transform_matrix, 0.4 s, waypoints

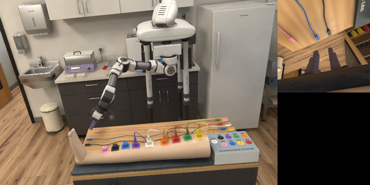R 699 -529 974, 3 -55 -84, 98 -14 12, 25. Base. Camera 1872 -174 1712, -91 -4 -42, 0 100 -9
matrix: 0.180 0.983 0.028 0.699 0.826 -0.135 -0.547 -0.529 -0.534 0.122 -0.837 0.974; gripper: 0.025
base: 0.000 0.000 0.000

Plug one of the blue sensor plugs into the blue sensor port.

matrix: 0.001 1.000 0.004 0.681 0.756 0.001 -0.654 -0.566 -0.654 0.004 -0.756 0.901
